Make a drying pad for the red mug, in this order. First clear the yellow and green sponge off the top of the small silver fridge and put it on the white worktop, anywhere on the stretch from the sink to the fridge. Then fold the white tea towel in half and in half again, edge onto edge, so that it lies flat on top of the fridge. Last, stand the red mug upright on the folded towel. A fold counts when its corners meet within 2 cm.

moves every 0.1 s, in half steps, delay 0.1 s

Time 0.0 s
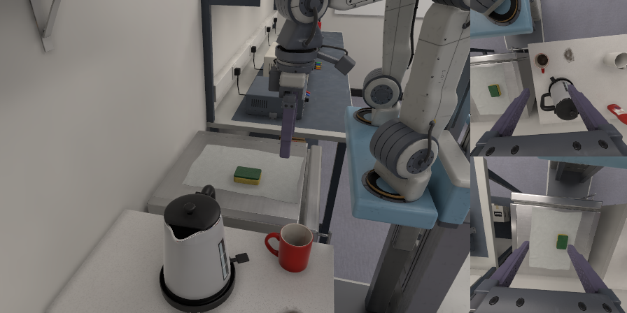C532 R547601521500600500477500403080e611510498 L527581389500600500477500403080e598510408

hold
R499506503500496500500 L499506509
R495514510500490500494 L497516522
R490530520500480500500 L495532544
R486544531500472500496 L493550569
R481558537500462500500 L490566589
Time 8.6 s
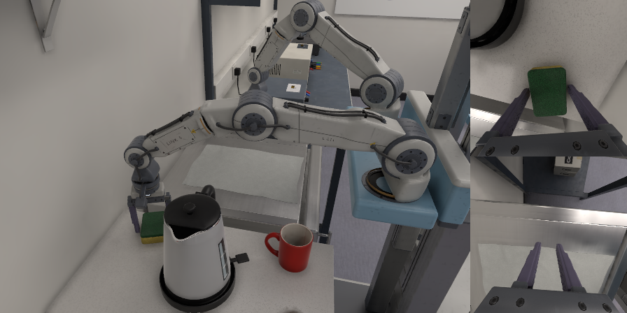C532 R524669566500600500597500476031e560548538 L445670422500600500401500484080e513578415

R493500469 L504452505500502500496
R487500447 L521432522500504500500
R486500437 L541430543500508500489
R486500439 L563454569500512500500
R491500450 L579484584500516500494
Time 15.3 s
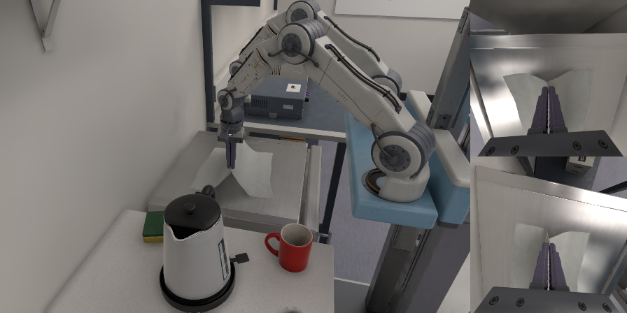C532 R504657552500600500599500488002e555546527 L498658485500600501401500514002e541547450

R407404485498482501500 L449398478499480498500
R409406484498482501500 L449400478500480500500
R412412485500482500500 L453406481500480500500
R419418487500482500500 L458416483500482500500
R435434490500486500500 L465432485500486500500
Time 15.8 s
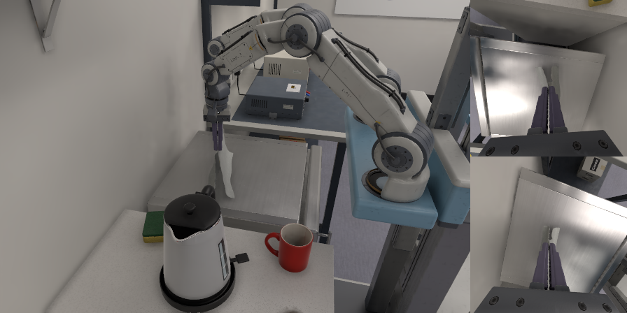C532 R486638549500600500600500501002e550549523 L487638481500600500400500500002e541541444

R455454493500490500500 L477454489500490500500
R488490496 L501490496
R522522501 L527522499
R559542504 L563544503
R590548508 L592548507
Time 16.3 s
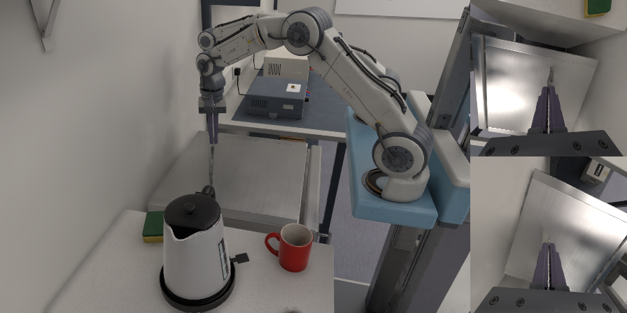C532 R481633548501600500600499506002e547554522 L486633479500600500400500494002e541539442

R612550509 L614550510
R625552510 L625552510
R625564510 L625564510
R622574509 L620576508
R615586507 L613586508
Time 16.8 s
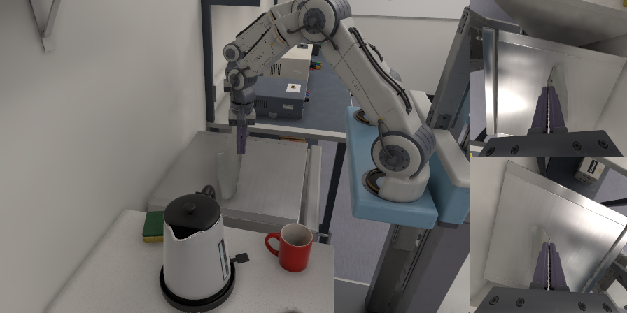C532 R504645550500600500600500506002e557540523 L509645481500600500400500494002e550533444

R609592507500500500500 L609594507
R605596507 L603596508
R600598506 L598598507
R592598507 L589596506
R581594507 L580594505
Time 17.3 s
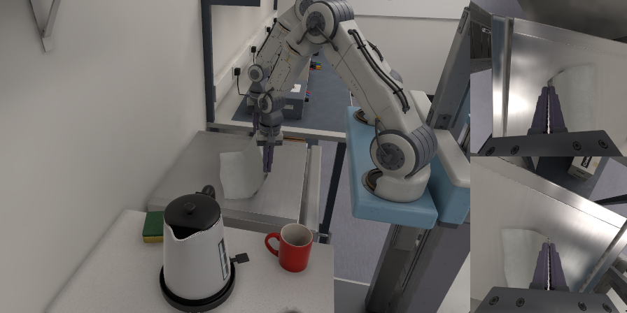C532 R526664551500600500600500506002e561539529 L531664483500600500400500494002e555536453

R572590506 L572590506
R563584505 L565584504
R556568503 L557568505
R548550504 L548550504
R535528502 L533530503
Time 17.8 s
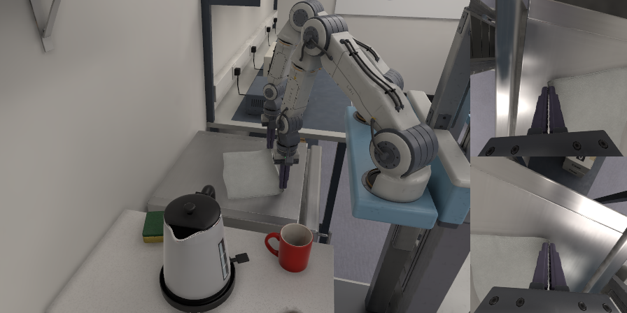C532 R540682552500600500600500506002e559549538 L546682484500600500400500494002e557548466

R520514501500500500524 L520514501500500500524
R509506501 L508506499
R503502501
hold
hold
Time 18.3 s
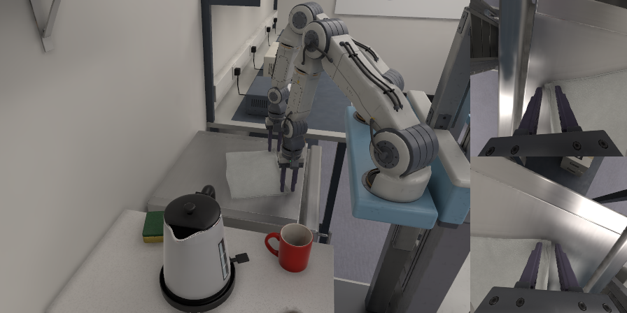C532 R543684553500600500600500506026e559550540 L548684484500600500400500494026e558549467

hold
R499490498500508500500 L498484501500510500500
R499480498500520500503 L494468502500520500503
R502466493500532500500 L482452504500532500500
R502460489500542500505 L471448508500540500500
R504460482500546500500 L462458512500544500500
R504464477500548500500 L458470513500548500505
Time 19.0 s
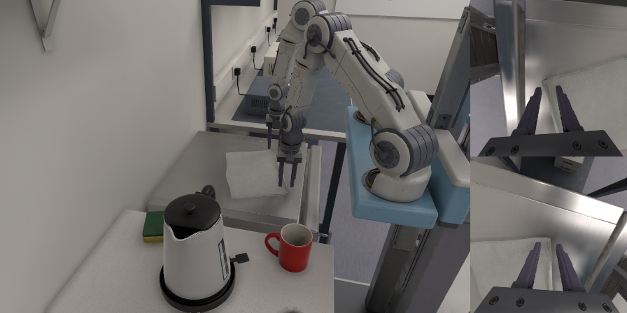C532 R543680552500600500600500491031e561546538 L546678485500600500400500509029e559545464

R504472475500548500500 L448482515500548500500
R505480473500548500505 L438486518500550500500
R506484468500548500500 L428488519500550500500
R506486464500548500500 L426488520500550500504
R507486459500550500500 L426488520500550500500
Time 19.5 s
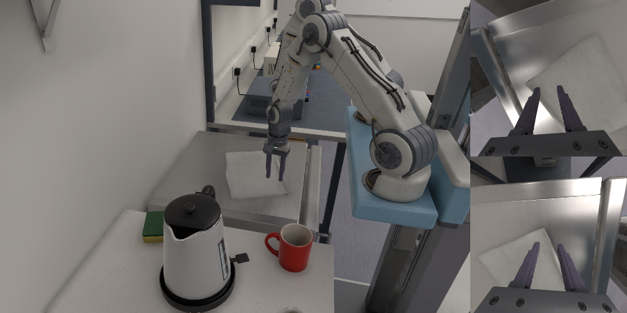C532 R544674546500600500589501455036e563540532 L534673489500600500411500546038e553545460

R508488457499550498504 L426490520500548500500
R505488456500550500500 L429490521501548502500
R506490457500548500500 L433490522501548502504
R504490458500548500500 L443492525501550502500
R503492461498550501504 L448492527500550500500
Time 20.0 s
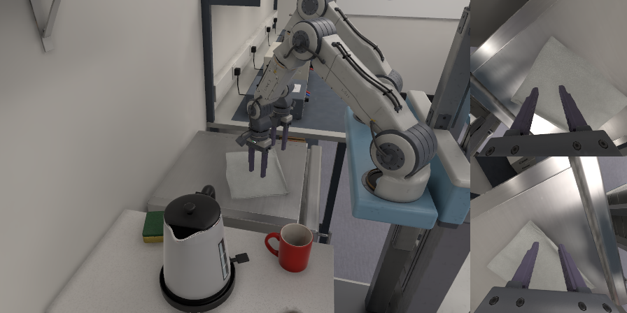C532 R545671538500600501571501429040e563537527 L520671493500600500430500571042e548548459

R500492458498550501500 L451494535500550500500
R500492453500550500500 L449492546500548500505
R498492448500548500500 L450494556500548500500
R496494446500548500505 L455496563500548500500
R494496447500550500500 L463498569501548502500
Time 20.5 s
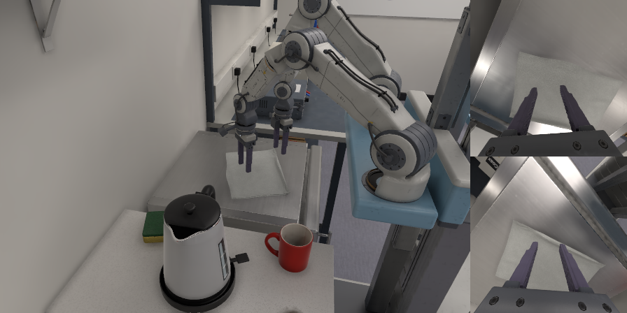C532 R545670528500600500539501408049e561534519 L509669502500600500462500592047e544557462

R493498451500548500500 L471498568501546502503
R494498460500540500500 L480498556501538502500
R495500470498530501500 L488498543500528500500
R496500482498518501500 L492500526500518500500
R497500491500510500500 L495500515
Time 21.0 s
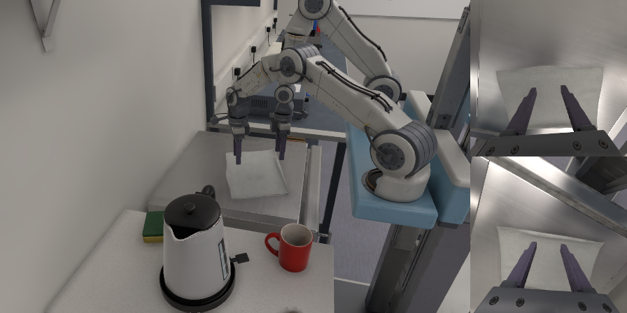C532 R544669520500600500513501401049e560534514 L504669513500600500487500599050e543565466

L496500508
R499500496500502500500 L499500504500502500500
hold
hold
hold
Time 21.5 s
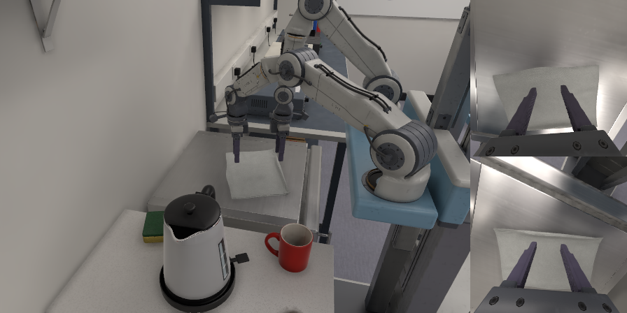C532 R544669518500600500508500400049e560534513 L503669515500600500492500600050e543567467

hold
R501516502 L499518498
R501536502 L499536496
R499554503 L498556494
R499562503500498500500 L497562492502498499500
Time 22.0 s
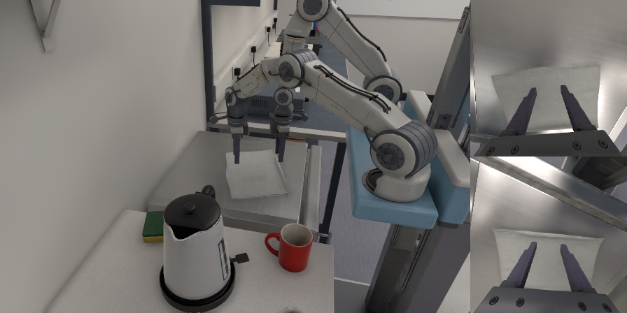C532 R544671518500600500508500400049e558536514 L503672515500600499492501600050e543569467

R499560503 L500560494
R499552503 L499552496
R501544502 L501542497
R500536500 L500534500
R500524500 L500524500
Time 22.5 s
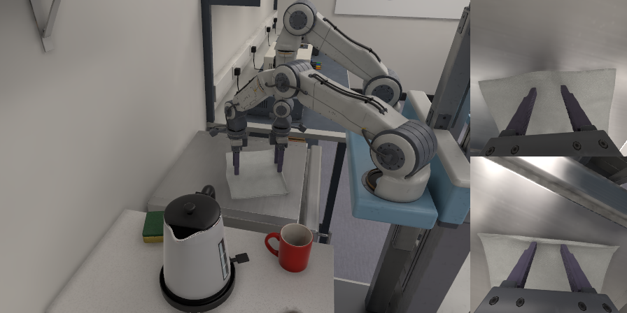C532 R543683519500600500509500400049e550546517 L503683514501600500491500600050e541576468

R500514500500500500490 L500516500500500500487
R502506499500500500490
R502506499500500500490 L502506499500500500490
R504506501500500500490 L504506501500500500490
R504506501500500500490 L506506500500500500490
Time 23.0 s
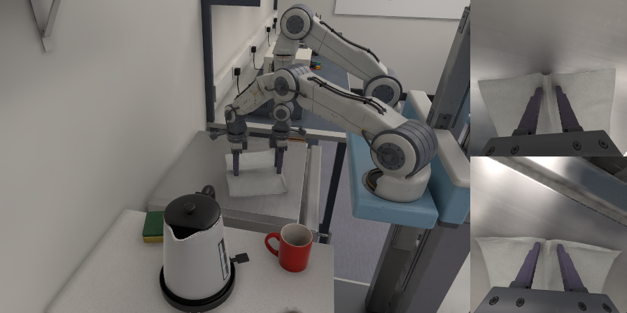C532 R543686519500600500509500400030e548549517 L503686514500600500491500600028e541579469

R506506500499500498490 L506506500500500500490
R506506500499500498490 L506506500500500500491
R506506500499500498490 L506506498500500500491
R506506500500500500494 L506506500500500500495
R506506500500500500495 L506506498499500498495
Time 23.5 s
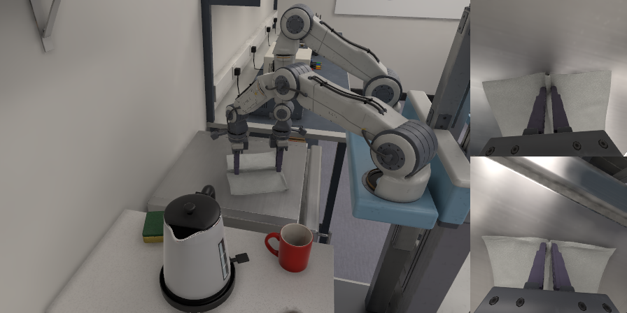C532 R544685519500600500509500400011e549548518 L503686514499600500491500600010e541578469

hold
hold
hold
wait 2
R504484501 L502484499
R504458501 L503458501
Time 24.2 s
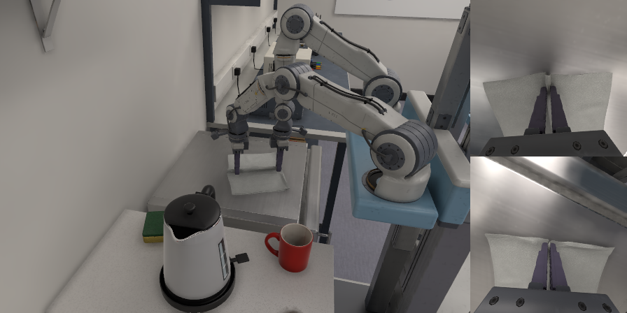C532 R544685519499600500509500400004e549548518 L504685514500600500491500600007e541577469

R503424508 L499424504503500501500
R498396513 L499398509507498502500
R496384525499496498500 L496386518516496503500
R496380531499494498500 L494380525525494504500
R496384536499494498500 L493380528529494504500
